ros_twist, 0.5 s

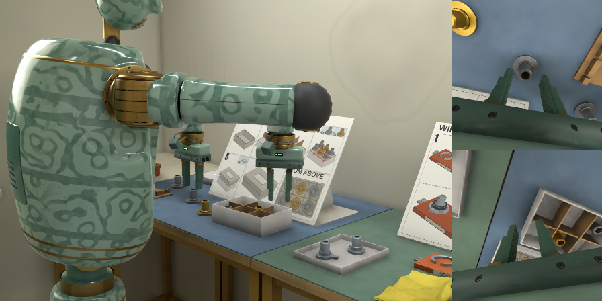R 442 -143 96, 0 0 -100, -80 59 0, 29. L 357 208 55, 0 1 -100, -33 95 1, 42. Base. Camera -252 -1312 471, 42 89 -19, 90 -43 0

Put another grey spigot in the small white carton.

right_twist: {linear: {x: 0.000, y: 0.000, z: 0.000}, angular: {x: 0.00, y: 0.00, z: 0.00}}
right_gripper: {position: 0.029}
left_twist: {linear: {x: 0.003, y: -0.001, z: -0.017}, angular: {x: 0.00, y: 0.00, z: 0.00}}
left_gripper: {position: 0.042}
cmd_vel: {linear: {x: 0.000, y: 0.000}, angular: {z: 0.000}}
